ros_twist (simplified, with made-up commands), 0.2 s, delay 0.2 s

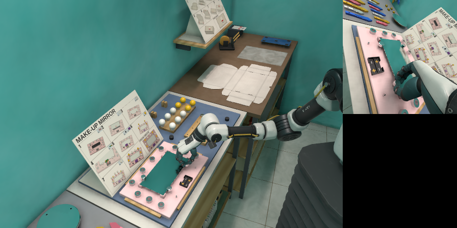R 473 -387 65, 0 0 -100, 100 5 0, 13, tips 16 33 124, 24 62 125, 6 60 125, -10 43 56, -22 42 50. Base. Camera 630 515 1024, -8 -80 -60, -99 13 -3

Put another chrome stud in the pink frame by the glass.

twist: {linear: {x: 0.001, y: 0.000, z: 0.005}, angular: {x: 0.00, y: 0.00, z: -0.01}}
gripper: {position: 0.017}
thumb: {thumb_x: 0.001, thumb_y: -0.033, thumb_z: 0.004}
index: {index_x: 0.004, index_y: 0.022, index_z: 0.001}
middle: {middle_x: 0.000, middle_y: 0.023, middle_z: 0.001}
ring: {ring_x: 0.000, ring_y: 0.000, ring_z: 0.000}
little: {little_x: 0.000, little_y: 0.000, little_z: 0.000}
cmd_vel: {linear: {x: 0.000, y: 0.000}, angular: {z: 0.00}}
